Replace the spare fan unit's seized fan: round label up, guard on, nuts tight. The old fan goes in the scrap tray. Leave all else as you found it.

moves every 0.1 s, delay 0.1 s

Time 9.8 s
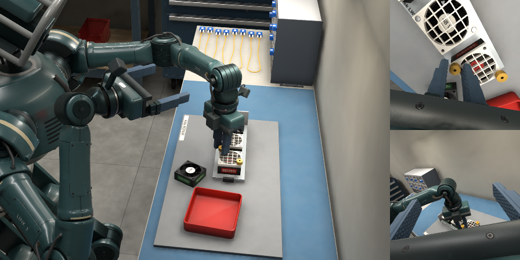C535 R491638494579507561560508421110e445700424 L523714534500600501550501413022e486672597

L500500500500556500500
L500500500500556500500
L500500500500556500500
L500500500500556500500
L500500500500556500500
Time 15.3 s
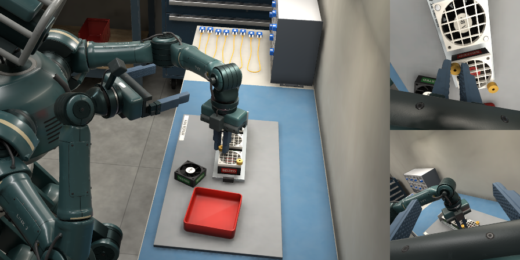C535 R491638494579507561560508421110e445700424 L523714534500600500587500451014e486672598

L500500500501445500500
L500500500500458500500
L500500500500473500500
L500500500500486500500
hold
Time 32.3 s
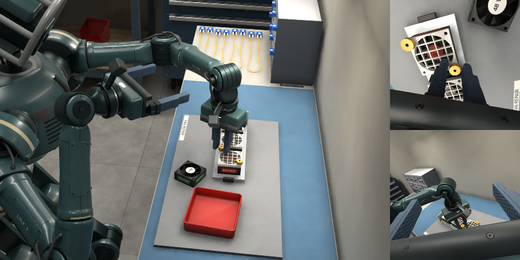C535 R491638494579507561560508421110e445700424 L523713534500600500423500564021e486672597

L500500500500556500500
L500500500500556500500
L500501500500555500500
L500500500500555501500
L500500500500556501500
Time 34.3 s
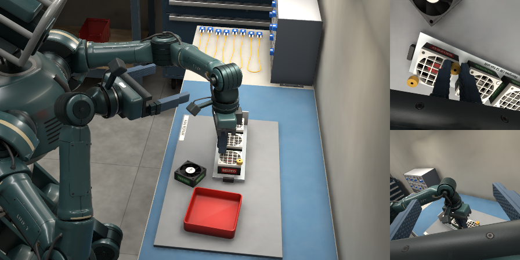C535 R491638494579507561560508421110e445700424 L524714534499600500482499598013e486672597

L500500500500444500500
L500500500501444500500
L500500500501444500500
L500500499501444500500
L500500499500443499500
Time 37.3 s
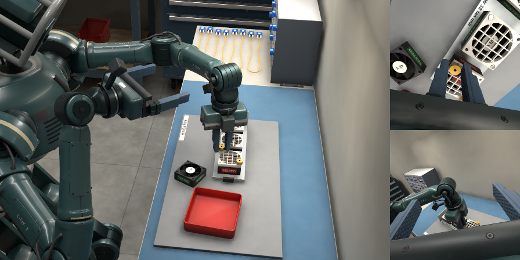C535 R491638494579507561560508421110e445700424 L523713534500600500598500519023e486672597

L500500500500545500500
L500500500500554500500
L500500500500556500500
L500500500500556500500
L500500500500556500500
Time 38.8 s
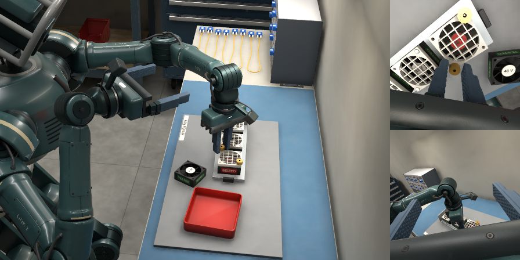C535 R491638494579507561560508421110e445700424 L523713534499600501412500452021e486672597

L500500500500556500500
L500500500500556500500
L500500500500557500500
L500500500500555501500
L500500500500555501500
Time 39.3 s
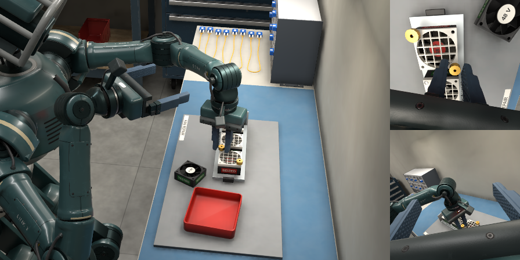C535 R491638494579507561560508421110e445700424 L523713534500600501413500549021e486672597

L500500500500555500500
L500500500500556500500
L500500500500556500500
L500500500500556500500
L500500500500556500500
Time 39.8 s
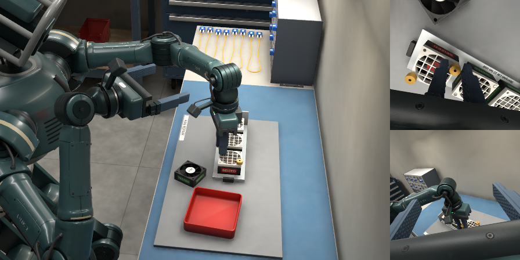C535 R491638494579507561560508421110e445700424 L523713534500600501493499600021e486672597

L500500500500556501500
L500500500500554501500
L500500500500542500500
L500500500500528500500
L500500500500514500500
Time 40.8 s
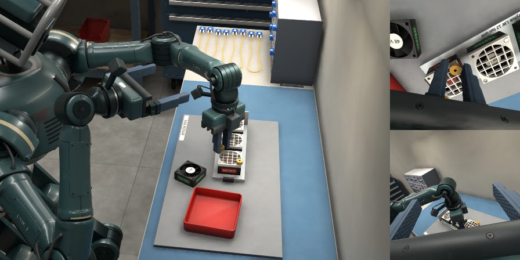C535 R491638494579507561560508421110e445700424 L523713534500600501575500566016e486672597

L500500500500455500500
L500500500500445500500
L500500500500444500500
L500500500500444500500
L500500500500444499500
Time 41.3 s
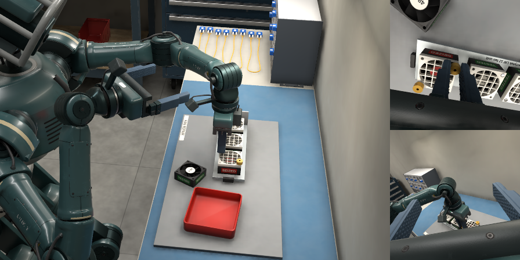C535 R491638494579507561560508421110e445700424 L523713534499600500502500600014e486672597

L500500500501444499500
L500500500501443500500
L500500500500443500500
L500500500500443500500
L500500500500444500500
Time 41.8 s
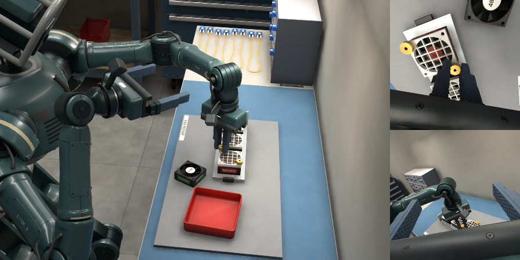C535 R491638494579507561560508421110e445700424 L523713534500600501417500555014e486671597

L500500500500444500500
L500500500500444500500
L500500500501444500500
L500500500501444500500
L500500500501444500500
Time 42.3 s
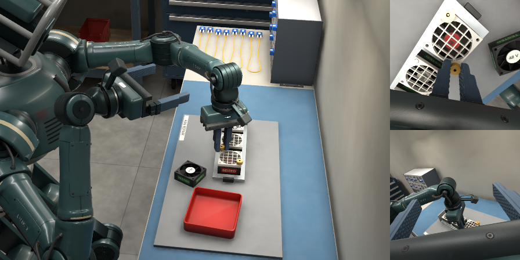C535 R491638494579507561560508421110e445700424 L523713534499600501409500459014e486671597

L500500500500444500500e500503501
L500500500500444499500
L500500500501443500500
L500500500501443500500
L500500500501444500500
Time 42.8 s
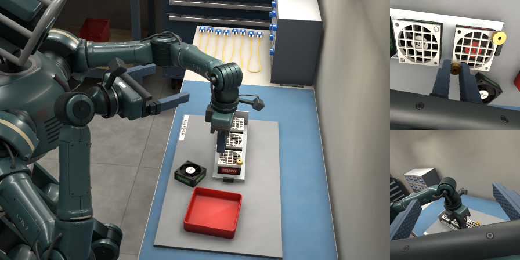C535 R491638494579507561560508421110e445700424 L523713534499600501486501401014e486672597

L500500500500443499500
L500500500501443499500
L500499500501444500500
L500499500500444500500
L500499500500444500500
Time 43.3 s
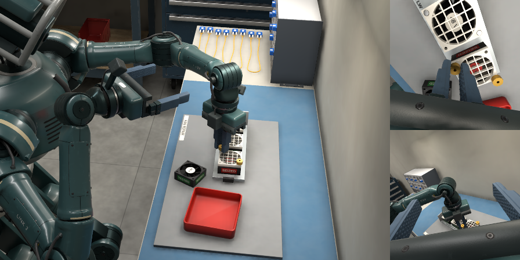C535 R491638494579507561560508421110e445700424 L523713534499600500576501435014e486672597

L500499500500444500500
L500499500500445500500
L500499500500458500500
L500500500500472500500
L500500500500486500500
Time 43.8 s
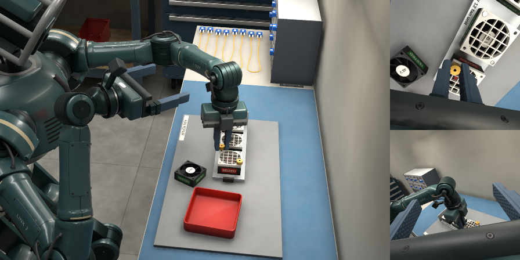C535 R491638494579507561560508421110e445700424 L523713534500600500599500517014e486671597

hold
hold
L499493500
L497486500500504500500
L485484503500518500500e498487509
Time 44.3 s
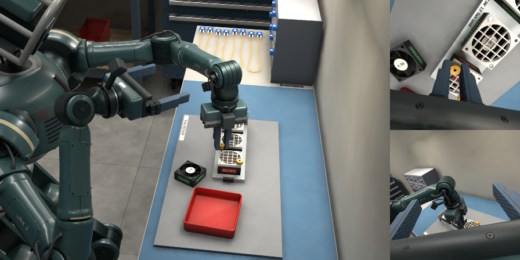C535 R491638494579507561560508421110e445700424 L523711534500600500597500525014e486671597

L473490506500533500500e496482519
L468501507500544500500e496489523
L471512506500549500500e498502519
L482526504500550501500e500514513
L493535502500547501500
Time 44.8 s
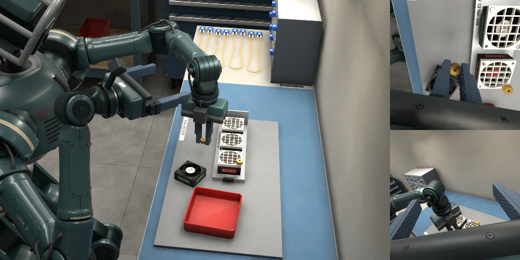C535 R491638494579507561560508421110e445700424 L510711537500600500591500458014e484666606

L499534500500536500500
L500527500500523499500
L500518500500512499500
L500511500
L501505500
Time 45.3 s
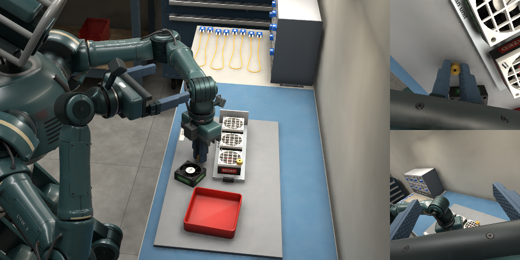C535 R491638494579507561560508421110e445700424 L509725537500600500561500421014e485674608

hold
hold
hold
L500500500
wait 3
L500500500500500500511
hold
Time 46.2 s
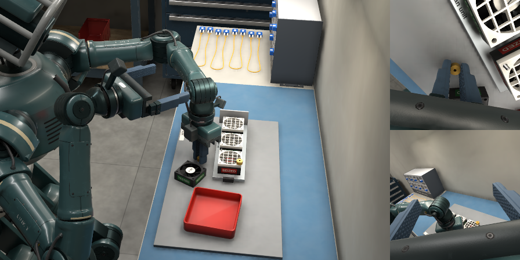C535 R491638494579507561560508421110e445700424 L509725537500600500562500421015e485675608

hold
hold
L500499500500502500500
L500496500500508500500
L500489500500517500500
L500481500500530500500
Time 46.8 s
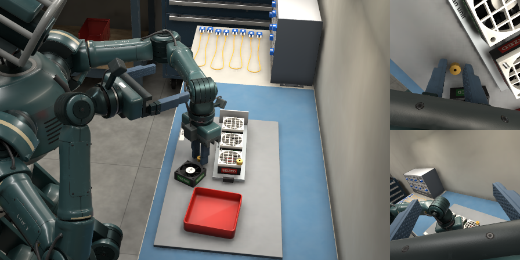C535 R491638494579507561560508421110e445700424 L509725537500600500558500418025e485675608

L500473500500540500500
L500469500500547500500
L501468499500551500500
L504472496500553500500
L510479493500552500500
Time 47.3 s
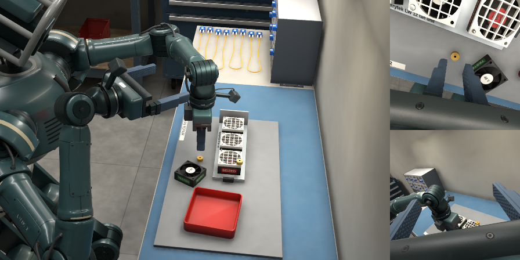C535 R491638494579507561560508421110e445700424 L510711537500600500490500400025e484669607

L518489488500552500500
L525497483500553500500
L527501481501552499500
L527501481500552499500
L528500482500553499500
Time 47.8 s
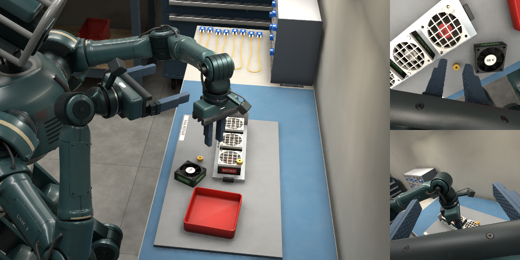C535 R491638494579507561560508421110e445700424 L519706530499600500414500448025e485667595

L527500482500551500500
L525501483500548499500
L521504486500540499500
L514509491500526499500
L507511495500513500500
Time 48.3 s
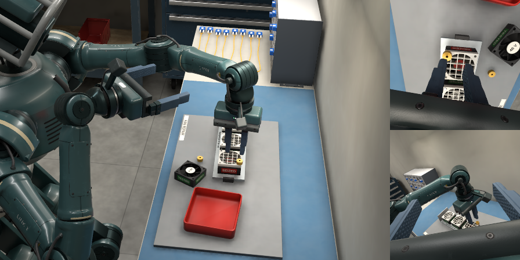C535 R491638494579507561560508421110e445700424 L532706522500600500405500531025e483665576

L503508499
hold
L500500500
hold
L500501500
L501506500
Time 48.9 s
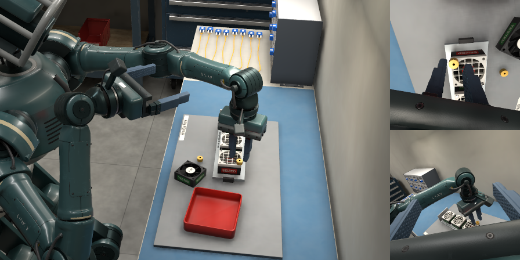C535 R491638494579507561560508421110e445700424 L534709520500600501409500542025e482667573

L501510500
L501512500
L501510500
hold
L500501500
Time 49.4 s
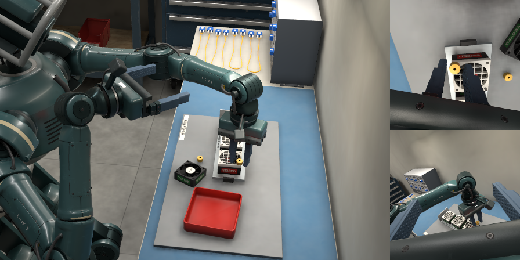C535 R491638494579507561560508421110e445700424 L535714520500600500409500542025e483669573

hold
hold
L500500500500498500474
L500500500500492500500
L500500500500475499500
L500500500500457499500
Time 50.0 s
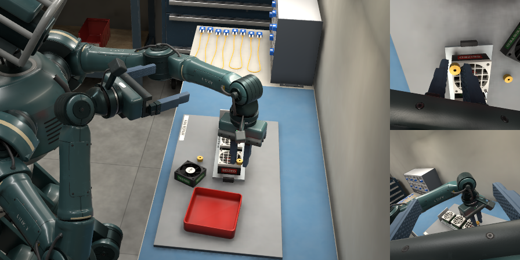C535 R491638494579507561560508421110e445700424 L535714520500600500407500538016e483669573

L500500500500448500500
L500500500500446500500
L500500500500446500500
L500500500500447500500
L500500500500446500500
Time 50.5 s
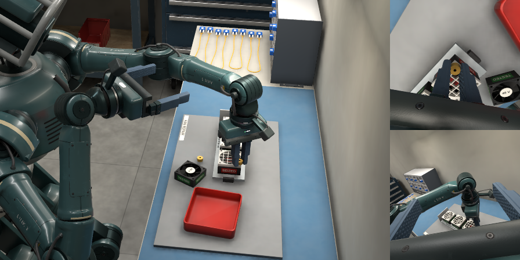C535 R491638494579507561560508421110e445700424 L535714520500600501411500454014e483669573

L500500500500447500500
L500500500501446500500
L500500500501446500500
L500500500501446500500
L500500500500446500500
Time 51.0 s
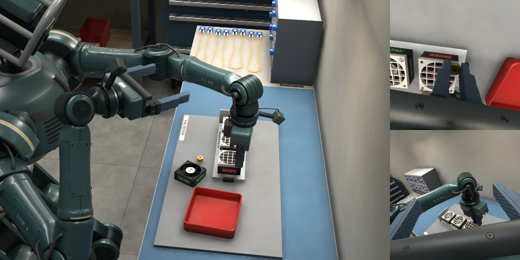C535 R491638494579507561560508421110e445700424 L535714520500600501488501401014e482669573

L500500500500447500500
L500500500501446500500
L500500500501445500500
L500500500501446500500
L500500500500446500500
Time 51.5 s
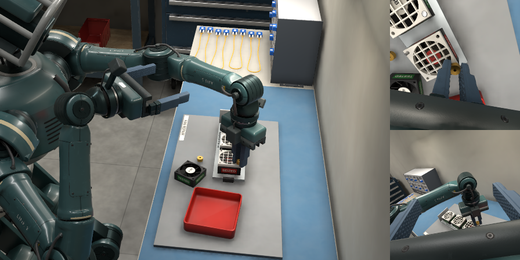C535 R491638494579507561560508421110e445700424 L535714520499600501575501433014e482669572

L500500500500446500500
L500500500500446500500
L500500500500448500500
L500500500500459500500
L500500500500472500500
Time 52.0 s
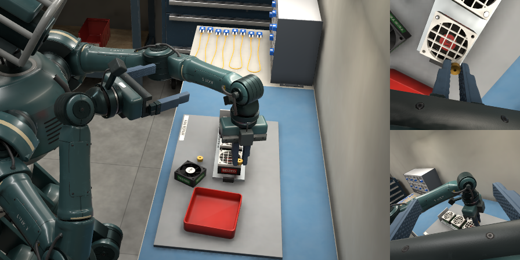C535 R491638494579507561560508421110e445700424 L535714520499600500598501522014e482669573

L500500500500486500500
hold
hold
L500500500500506500510
L500500500500514500508
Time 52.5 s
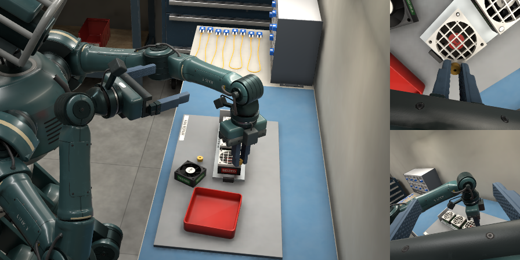C535 R491638494579507561560508421110e445700424 L535714520499600500589501546014e482669573

L500500500500530500500
L500500500500545500500
L500500500500553500500
L500500500500556500500
L500500500500555500500
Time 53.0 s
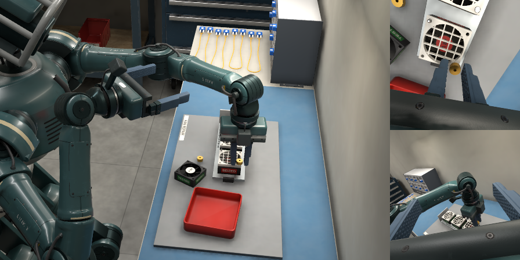C535 R491638494579507561560508421110e445700424 L535714520499600501599501488022e482669573

L500500500500556500500
L500500500500556500500
L500500500500556500500
L500500500500556500500
L500500500500556500500
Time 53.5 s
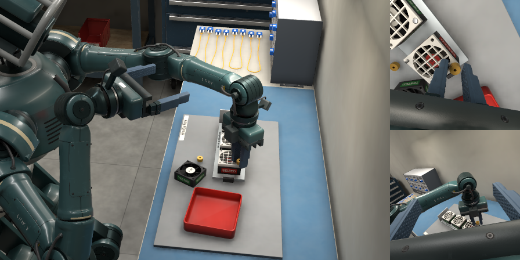C535 R491638494579507561560508421110e445700424 L535714520500600501544501410022e482669573

L500500500500556500500
L500500500500556500500
L500500500500556501500
L500500500500555501500
L500500500499555500500
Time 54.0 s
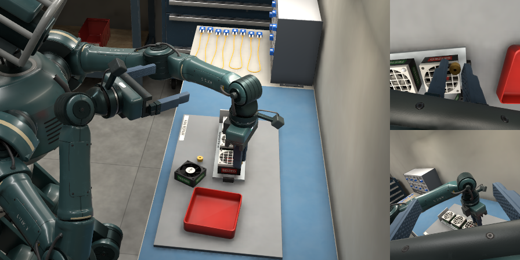C535 R491638494579507561560508421110e445700424 L535714521500600501448501414022e482669573

L500500500499555500500
L500500500500556500500
L500500499500555500500
L500500500500556500500
L500500500500556500500
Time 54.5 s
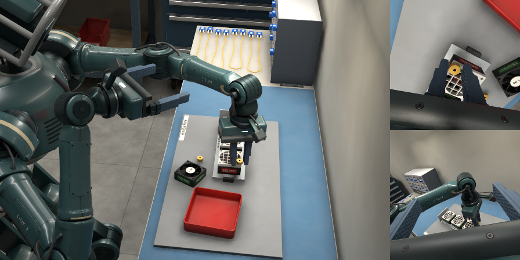C535 R491638494579507561560508421110e445700424 L534714520501600501400501496022e483669574

L500500500500555500500
L500500500500556501500
L500500500500555501500
L500500499500556500500
L500500500500556500500
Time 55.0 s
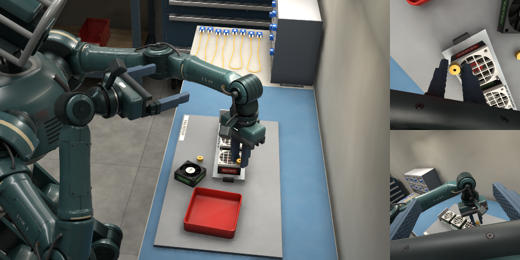C535 R491638494579507561560508421110e445700424 L535714520500600500442500582022e483669573

L500500500500556500500
L500500500500556500500
L500500500500554500500
L500500500500542500500
L500500500500528501500
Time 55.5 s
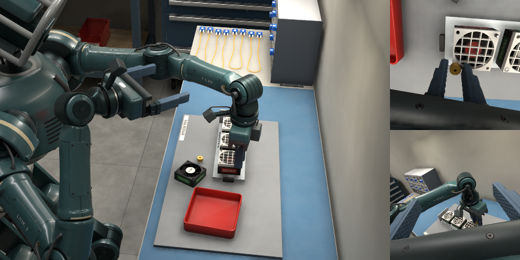C535 R491638494579507561560508421110e445700424 L535714520500600500537500593022e483669573

L500500500500514501500
L500500500500505500500
hold
hold
L500500500500497500478
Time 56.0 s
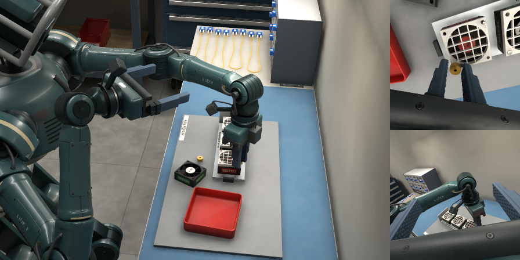C535 R491638494579507561560508421110e445700424 L535714520499600500560500580022e482669573

L500500500500491500500
L500500500500473500500
L500500500500455500500
L500500500500446500500
L500500500501445500500
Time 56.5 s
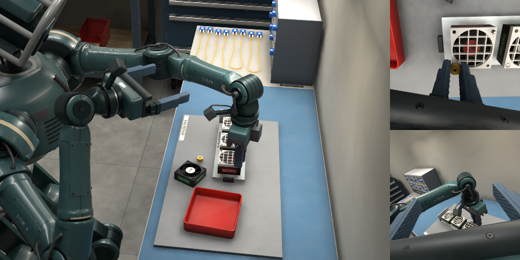C535 R491638494579507561560508421110e445700424 L535714520499600500527500596014e483669573

L500500500501443500500
L500500500501444500500
L500500500500443500500
L500500500501443500500
L500500500501443500500
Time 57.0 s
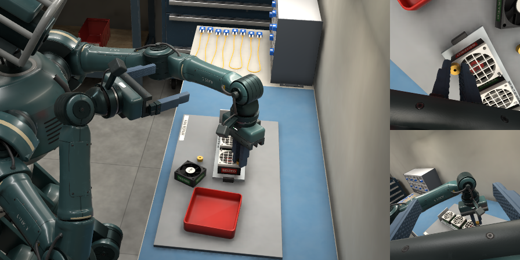C535 R491638494579507561560508421110e445700424 L535714520499600500434500575014e482669573

L500500500501444500500
L500500500500444500500
L500500500500443500500
L500500500500444500500
L500500500501444500500
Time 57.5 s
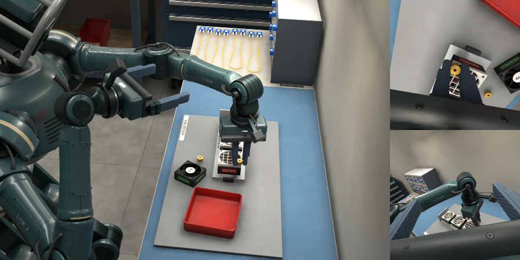C535 R491638494579507561560508421110e445700424 L535714520499600500401499484014e482668573

L500500500501444501500
L500500500501444500500
L500500500500443500500
L500500500500444500500
L500500500500444500500e501504501
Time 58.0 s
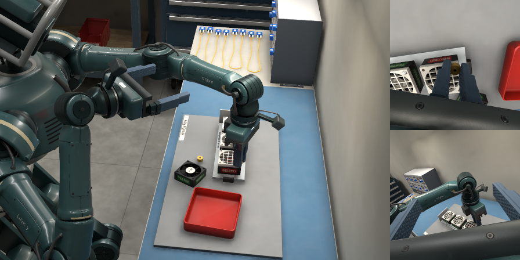C535 R491638494579507561560508421110e445700424 L535714520499600500461500408014e482668573

L500500500501444500500
L500500500501444500500
L500500500501443500500
L500500500500443500500
L500500500500444500500
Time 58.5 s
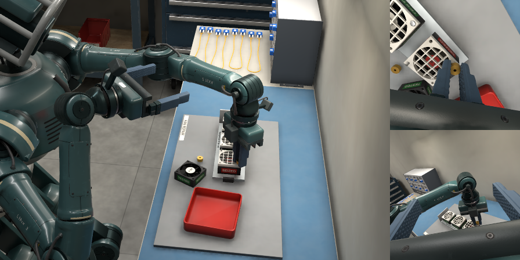C535 R491638494579507561560508421110e445700424 L535714520499600500557501418014e482669573

L500500500500444500500
L500500500501444501500
L500500500501443501500
L500500500501445500500
L500500500500457500500
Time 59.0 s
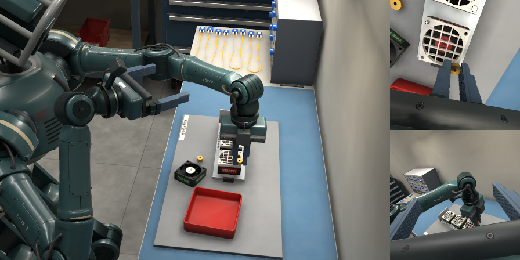C535 R491638494579507561560508421110e445700424 L535714520499600500600501504014e482669573

L500500500500472500500
L500500500500486500500
hold
hold
hold
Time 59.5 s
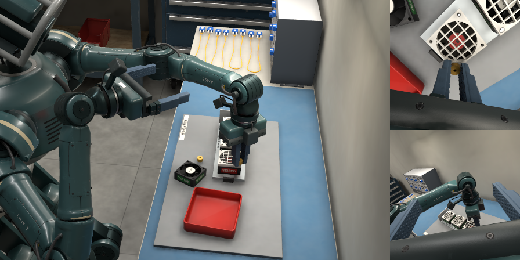C535 R491638494579507561560508421110e445700424 L535714520499600500588501548013e483669573

L500500500500506500510
L500500500500514500508
L500500500500531500500
L500500500500546500500
L500500500500554500500
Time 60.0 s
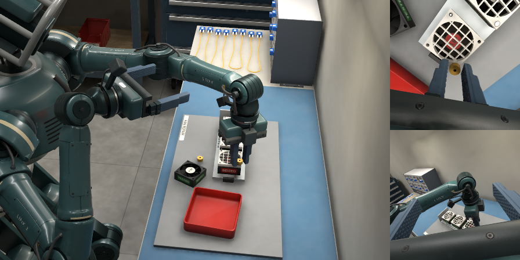C535 R491638494579507561560508421110e445700424 L535714520499600500596501528021e483669573

L500500500499555500500
L500500500499556500500
L500500500499556500500
L500500500500556500500
L500500500500556500500
